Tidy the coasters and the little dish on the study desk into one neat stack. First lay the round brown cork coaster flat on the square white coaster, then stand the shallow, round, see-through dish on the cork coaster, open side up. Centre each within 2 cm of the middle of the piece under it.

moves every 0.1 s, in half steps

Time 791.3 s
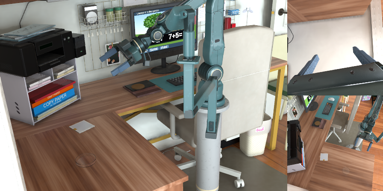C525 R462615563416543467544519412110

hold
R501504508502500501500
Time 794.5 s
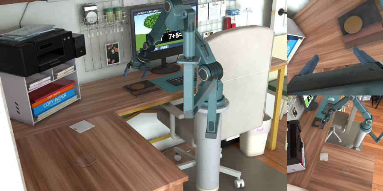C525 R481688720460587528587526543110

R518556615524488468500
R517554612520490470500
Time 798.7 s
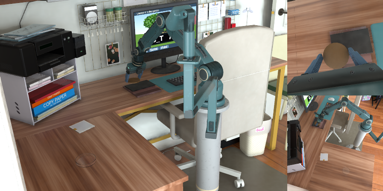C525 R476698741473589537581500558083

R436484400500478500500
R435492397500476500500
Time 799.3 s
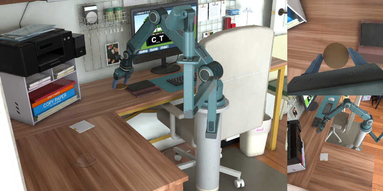C525 R457696711467589530566499575083

R437500398499476502500
R437500398499476502500
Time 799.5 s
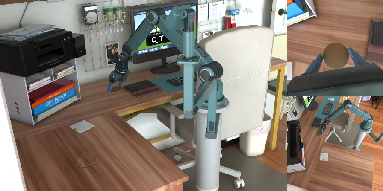C525 R451696701464589527560500580083

R435500397500476500500
R435502397500476500500
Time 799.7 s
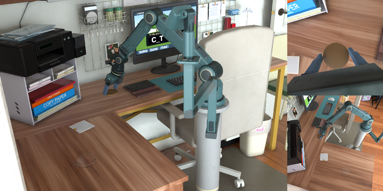C525 R445696691462589524553500585083

R435500397500478500500
R437500398500478500500
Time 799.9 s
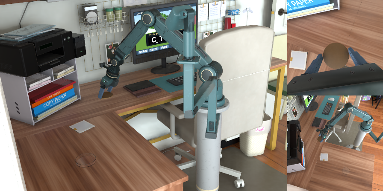C525 R438696681460589521547500588083

R437502398500478500500
R437504398499476502500
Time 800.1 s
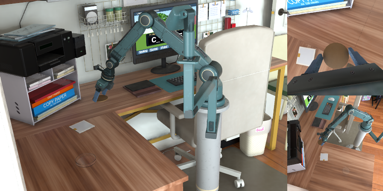C525 R432696671459589519540499592083

R437504396499476502500
R438508397498476499500
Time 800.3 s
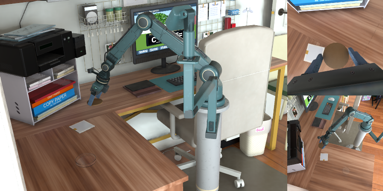C525 R426697661457589515532500595083

R440514401498478499500
R442520405500482500500
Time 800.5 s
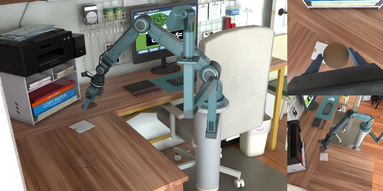C525 R420698652457589511525500597083

R451522419500486500500
R462522438500492500500
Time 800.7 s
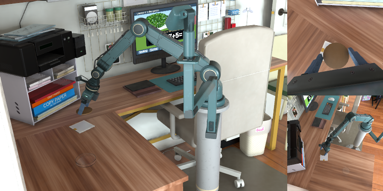C525 R415700643456589509520500598083

R476520462499496502500
R485514476
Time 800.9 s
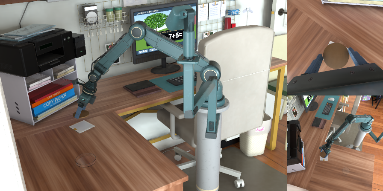C525 R412702638456589508518500598083

R493508490
hold
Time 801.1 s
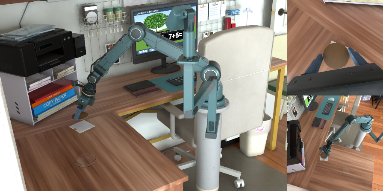C525 R411703637455589508518500598083

hold
hold
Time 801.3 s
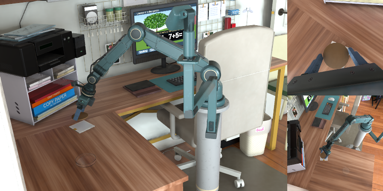C525 R411703637455589508518500598083

R502510501
R502522501
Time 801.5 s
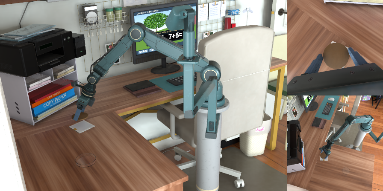C525 R411704637455589508518500598083

R503546502
R502558504
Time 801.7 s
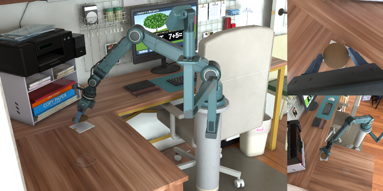C525 R412709637456589508518500598083

R503560502
R502544501
